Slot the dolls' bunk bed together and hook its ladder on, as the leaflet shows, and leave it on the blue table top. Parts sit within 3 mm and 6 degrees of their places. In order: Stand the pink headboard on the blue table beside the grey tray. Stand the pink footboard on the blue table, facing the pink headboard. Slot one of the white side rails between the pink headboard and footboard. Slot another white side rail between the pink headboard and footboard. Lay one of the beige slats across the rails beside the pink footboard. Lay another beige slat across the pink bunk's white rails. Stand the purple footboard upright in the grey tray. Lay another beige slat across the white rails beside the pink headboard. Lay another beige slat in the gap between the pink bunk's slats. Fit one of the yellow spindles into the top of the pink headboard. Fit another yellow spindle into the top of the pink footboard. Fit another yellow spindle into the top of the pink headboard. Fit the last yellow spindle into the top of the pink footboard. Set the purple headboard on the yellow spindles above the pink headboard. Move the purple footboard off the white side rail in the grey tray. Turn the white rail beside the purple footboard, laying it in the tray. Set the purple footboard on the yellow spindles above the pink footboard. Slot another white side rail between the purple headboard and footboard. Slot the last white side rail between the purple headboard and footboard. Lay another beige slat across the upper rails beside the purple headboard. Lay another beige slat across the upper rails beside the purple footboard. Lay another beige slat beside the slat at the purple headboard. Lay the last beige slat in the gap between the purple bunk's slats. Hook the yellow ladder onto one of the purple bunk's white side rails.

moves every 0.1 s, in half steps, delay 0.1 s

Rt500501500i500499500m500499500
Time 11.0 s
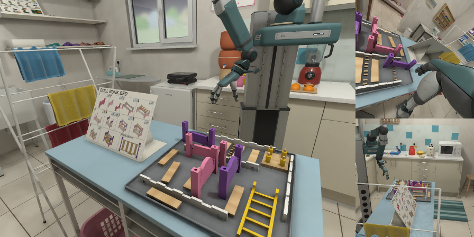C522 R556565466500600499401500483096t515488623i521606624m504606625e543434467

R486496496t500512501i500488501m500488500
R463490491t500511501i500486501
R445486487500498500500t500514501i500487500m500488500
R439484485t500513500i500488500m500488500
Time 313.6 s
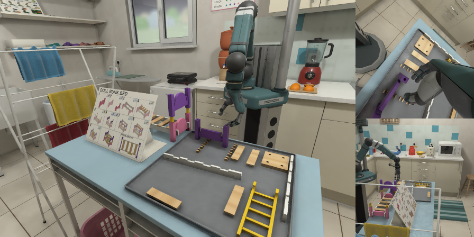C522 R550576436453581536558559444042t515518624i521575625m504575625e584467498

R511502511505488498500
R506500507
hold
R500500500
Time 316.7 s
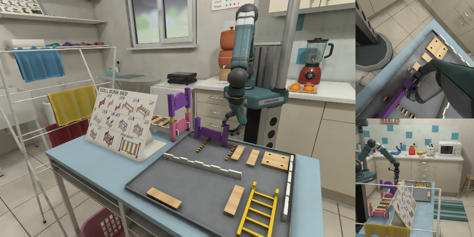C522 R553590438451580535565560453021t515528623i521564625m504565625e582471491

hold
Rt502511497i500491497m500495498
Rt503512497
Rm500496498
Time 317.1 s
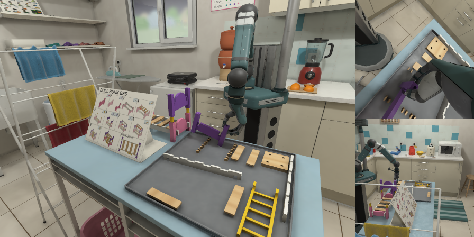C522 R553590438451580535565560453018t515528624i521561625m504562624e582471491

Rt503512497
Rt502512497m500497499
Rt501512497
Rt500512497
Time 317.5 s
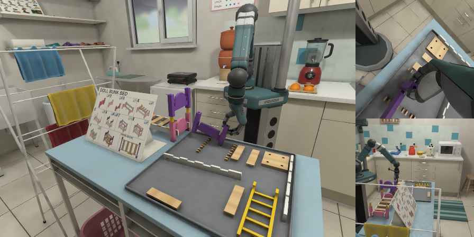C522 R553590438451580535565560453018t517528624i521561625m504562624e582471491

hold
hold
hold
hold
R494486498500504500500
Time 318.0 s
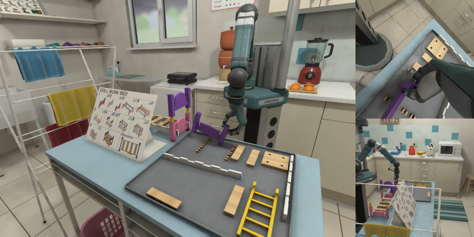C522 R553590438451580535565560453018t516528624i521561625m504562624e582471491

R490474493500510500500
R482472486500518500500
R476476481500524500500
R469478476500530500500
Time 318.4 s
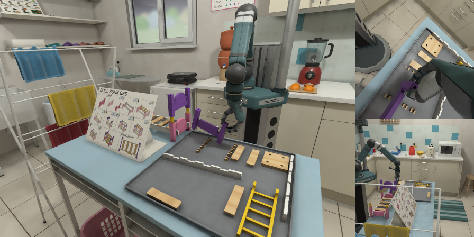C522 R550585436455580540560560447018t516528624i521561625m504562624e582471491

R465480474502532501500
R464486476502534501500
R466492477500534500500
R465498474500532500500
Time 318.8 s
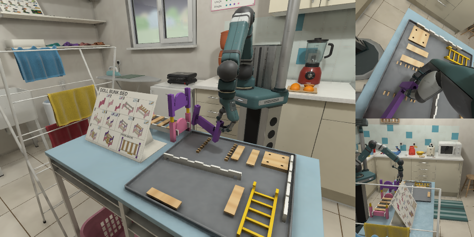C522 R543582431467580551545561434018t516528624i521561625m504562624e578474489

R465504474502532501500
R464512476500532500500
R466518477500532500500
R470520479500528500500
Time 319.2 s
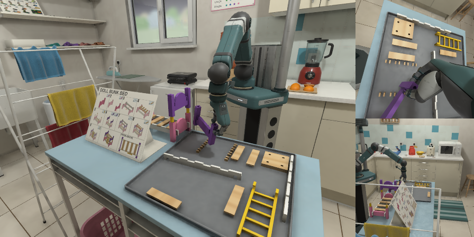C522 R535584426482579558525561425018t516528624i521561625m504562624e571482483

R473518482500524500500
R479514487500518500500
R489508491500512500500
R495504496
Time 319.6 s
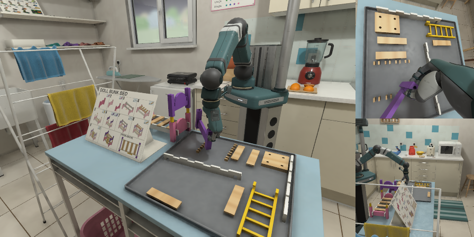C522 R531587423490579561515562423018t516528624i521561625m504562624e568486480

hold
hold
hold
R500504500
R500508500
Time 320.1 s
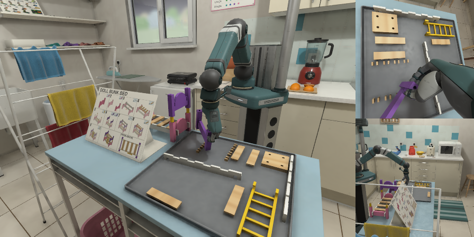C522 R530588422491579561513561422018t516528624i521561625m504562624e567487480

R500510500
R500510500
hold
hold
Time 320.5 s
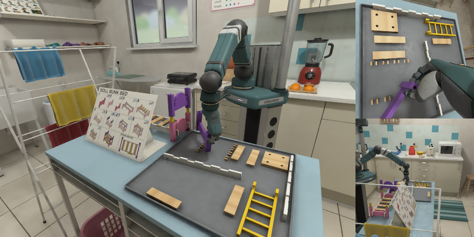C522 R530590422491579561514561422018t516528624i521561625m504562624e567488479

hold
Rt501506499i500496499m500498500
Rt500501500i500499500m500499500
Rt500498500i500502500m500502500
Rt500496500i500504500m500504500
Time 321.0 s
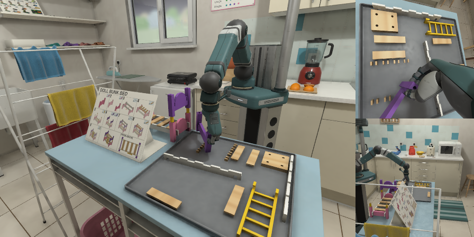C522 R530590422491579561514561422020t516527624i521562625m504562625e567488479

Rt500491500i500512500m500512500
Rt500490500i500514500
Rt500492500i500512500m500508501
Rt500499500i500504500
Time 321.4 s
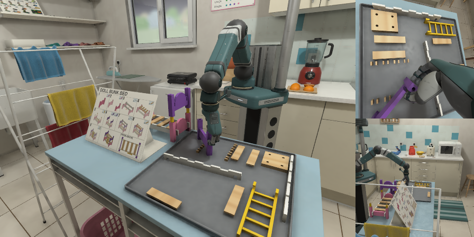C522 R530590422491579561514561422038t515519624i521572625m504572624e567488479

Ri500499500
hold
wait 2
R501500503494500504500
R501500503488498508500
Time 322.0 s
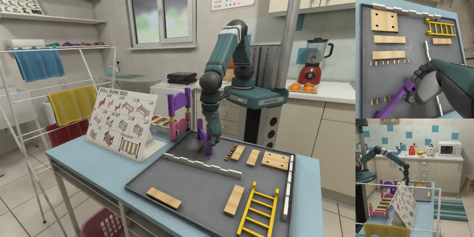C522 R530590422491579561514561422042t516518624i521576625m504575625e567488479

R503498503485498509500
R503500503485498509500
R501500503485498509500
R501498503485498509500
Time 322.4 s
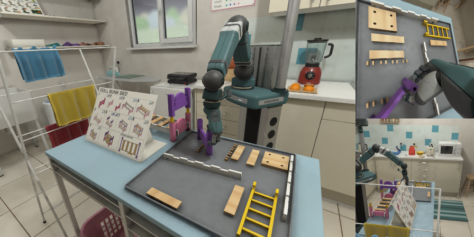C522 R531590423485584552511554417042t516518624i521575625m504575625e569483483

R501498503485498509500
R501498503485498509500
R503500503485498509500
R503500503485498511500
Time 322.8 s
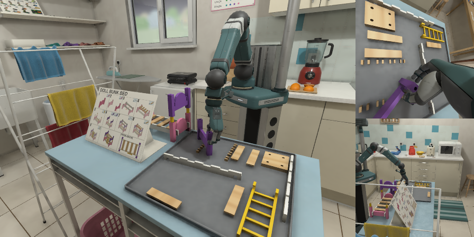C522 R531590423478588541509544411042t516518624i521575625m504575625e572477488

R503500503485498511500
R503500503485498509500
R501500503485498509500
R501500503485498509500
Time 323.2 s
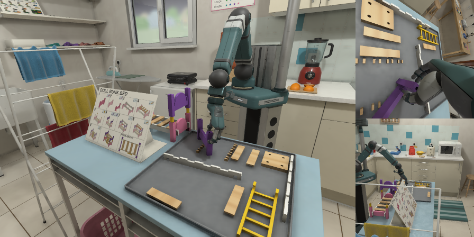C522 R531590423472591532507535407042t516518624i521575625m504575625e574474490

R503500503485498509500
R503500503485498509500
R501498503488498508500
R501500503491498505500
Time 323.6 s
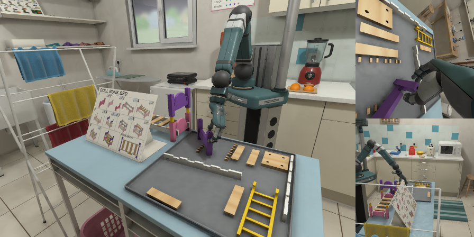C522 R531590423464591520506524403042t516518624i521575625m504575625e576471494

hold
hold
R500498500500500500500
hold
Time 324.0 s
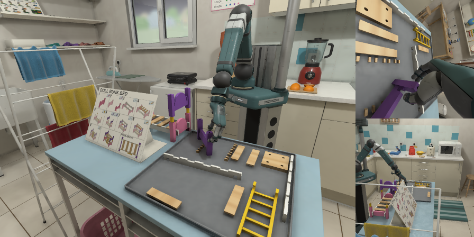C522 R531590423462591517506521403042t516518624i521575625m504575625e576471494

R499500502t500505500i500496500m500495500
hold
Ri500496500m500495500
Rt499504500i500496500m500495500
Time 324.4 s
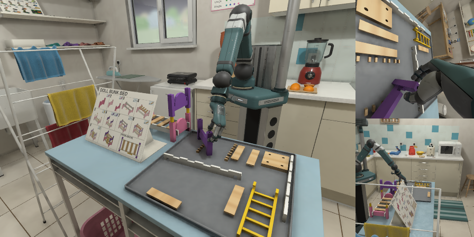C522 R531590423462591517506521403036t516521624i521573625m504572625e576471494

Rt499504500i500496500m500495500
Rt500504500i500496500m500495500
Rt500504500i500496500m500495500
Rt500504500i500496500m500495500
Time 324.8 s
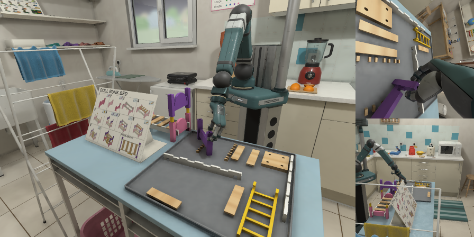C522 R531590423462591518506521403026t515525624i521568625m504566625e576471494

Rt500504500i500496500m500499500
Rt500505500i500496500
Rt500499500i500496500
Ri500496500
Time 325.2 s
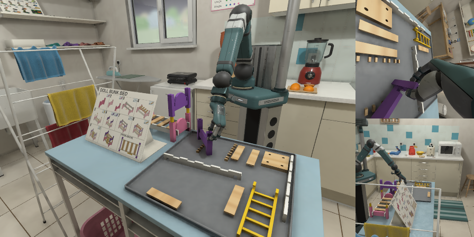C522 R531590423462591518506521403019t515529625i521563625m504563626e576471494

Rt501509498i500496499m500496499
Rt502520494i499492497m500493497
Rt502527491i499488495m500491497
Rt502524492i499487495
Ri499485495
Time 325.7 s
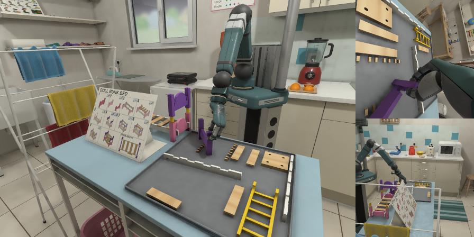C522 R531590423462591517506521403015t516531624i521562625m504562625e576471494

Rm501492497
hold
Rt503522492
Rt502522492i500488496
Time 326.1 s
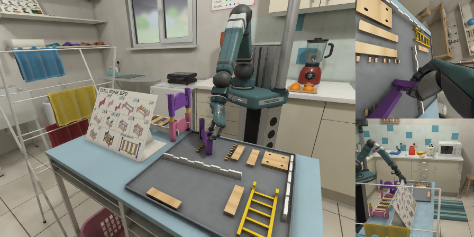C522 R531590423462591517506521402015t516532624i520562625m504561625e576471494

hold
Rt501522492
Rt500522492
hold
hold
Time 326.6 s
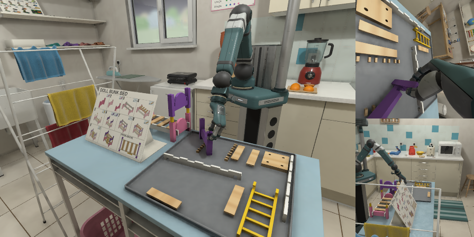C522 R531590423462591517506521402015t516532624i521562625m505561625e576471494

hold
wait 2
R500476500
R500448500
R499424502
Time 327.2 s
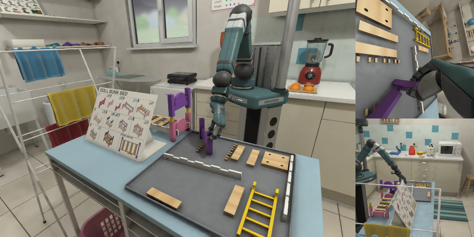C522 R531588423462591517506521402015t516532624i521562625m505561625e577470495

R497408501
R497398501
R497394503
R491392507500502500500
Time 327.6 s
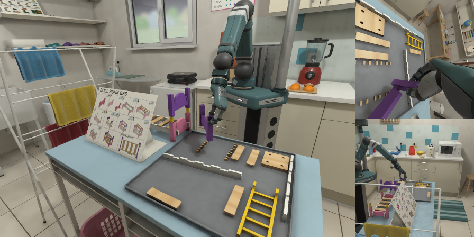C522 R531569423462591517506521402015t516532624i521562625m505562626e582464504

R481396514500504500500
R466400523500508500500
R454408532500512500500
R443420543502514501500
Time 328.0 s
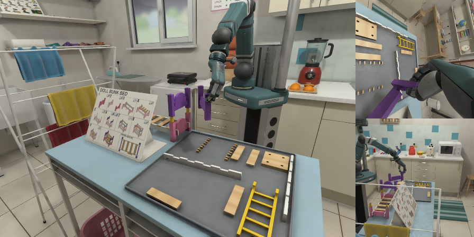C522 R528546426462591518503521402015t516532624i521562625m505562626e587460514

R431432551502516501500
R423444558502520501500
R420456561502520501500
R424466557502518501500
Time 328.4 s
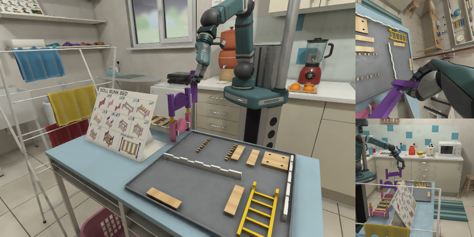C522 R514531436465591523491521403015t516532624i521562625m505562626e587458519

R432476553500516500500
R435484551500516500500
R432488552502516501500
R423494558501516503500
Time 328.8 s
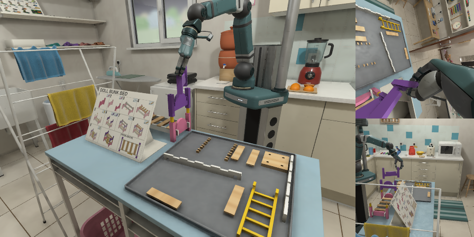C522 R500525447468591527478521405015t516532624i521562625m505562626e584459521

R415500566501518503500
R411508571500520500500
R411514571500520500500
R411520571501518503500
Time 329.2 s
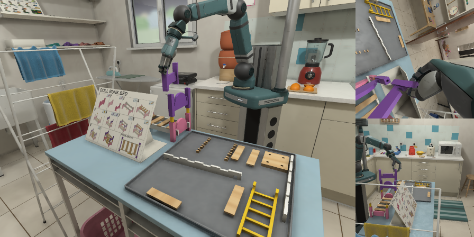C522 R483525460472591532465521409015t516532624i521562625m505562626e577460520

R414524570501518503500
R414530570502518501500
R415536568502516501500
R417538567501516503500
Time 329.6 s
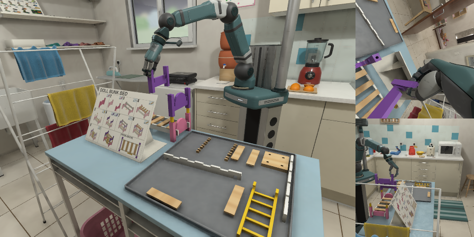C522 R465530475477590536452521415015t516532624i521562625m505562626e567464520

R419540568501514503500
R420542566501514503500
R421542564501514503500
R427538558501512503500
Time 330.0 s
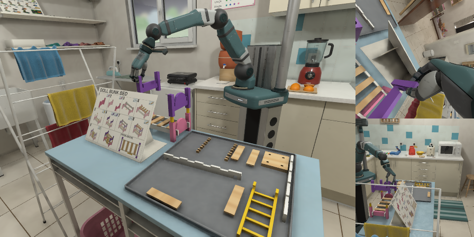C522 R447539488480590538443521421015t516532624i521562625m505562626e554471521

R439534550502510501500
R462532534
R482528516
R495514507499500502500
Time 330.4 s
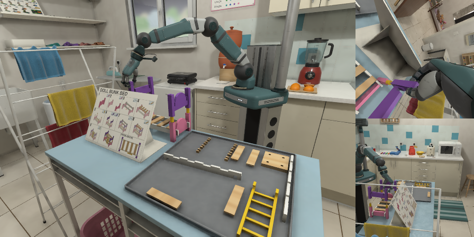C522 R434547499483590540437522425015t516532624i521562625m505562626e544479522

R499504502
R499500502500500500500
hold
hold
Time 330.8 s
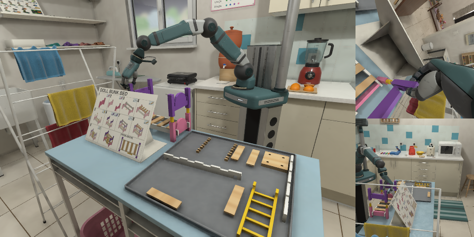C522 R434549499483590540437521426015t516532624i521562625m505562626e543480522

R502502501502498501500
R503504499501498503500
R503504499501498503500
R504506500501496503500
R502506501501496503500
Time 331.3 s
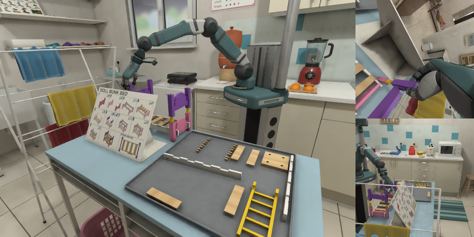C522 R434550499481590540437521425015t516532624i521562625m505562626e544479523

R502504501501498503500
R503504499502498501500
R503506499502496501500
R502506501501496503500
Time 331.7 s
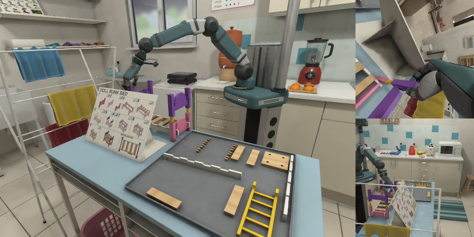C522 R435551499478589541439520424015t516532624i521562625m505562626e544479523

R504506502501496503500
R504506500501496503500
R503504499501498503500
hold
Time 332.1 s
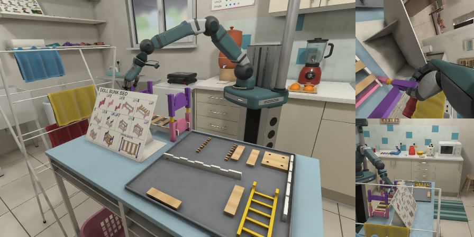C522 R435553498475588541440520422015t516532624i521562625m505562626e545478523

hold
R499498502502498501500
hold
hold
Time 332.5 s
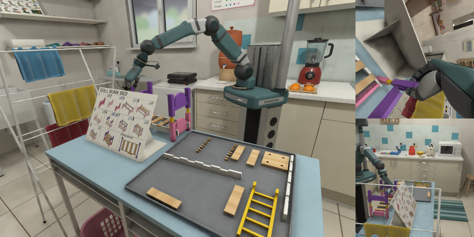C522 R435553498474587541441519422015t516532624i521562625m505562626e546477523

R500502500
hold
R500504500
R499504502
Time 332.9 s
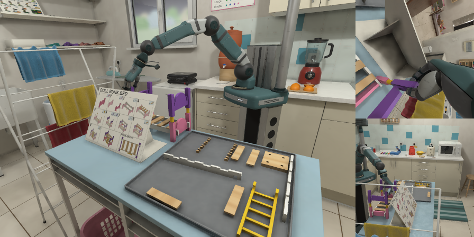C522 R435554498474587541441519421015t516532624i521562625m505562626e546478522

R501506503
R501506503
R500504500
hold
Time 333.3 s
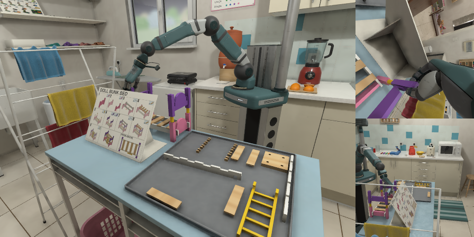C522 R435555498474587541441519422015t516532624i521562625m505562626e545478522

hold
hold
R501502503
R501506503
R500508500
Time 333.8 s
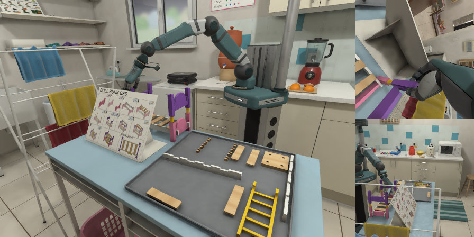C522 R435555498474587541441519421015t516532624i521562625m505562626e545478522

R500508500
hold
R501502503
R499502502
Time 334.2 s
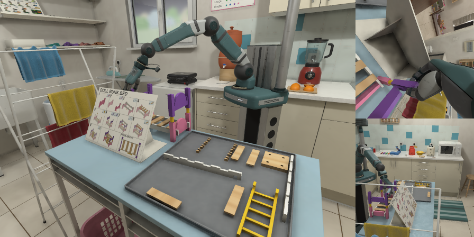C522 R435557498474587541441519421015t516532624i521562625m505562626e545478522

hold
R499502502499500502500t502516495i500491497m500494498
Rt501506498i500497499m500498499
Rt500499500i500501500m500501500
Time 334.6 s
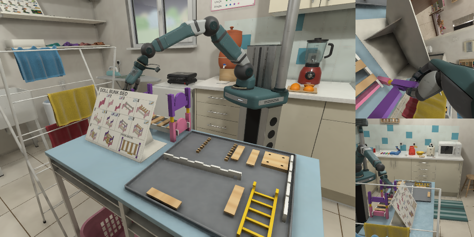C522 R435557498473587541441519421015t516532624i521562625m505562626e545478522

Rt500497500i500503500m500503500
Rt500495500i500505500m500505500
Rt500489500i500511500m500512500
Rt499491500i500509500m500509500
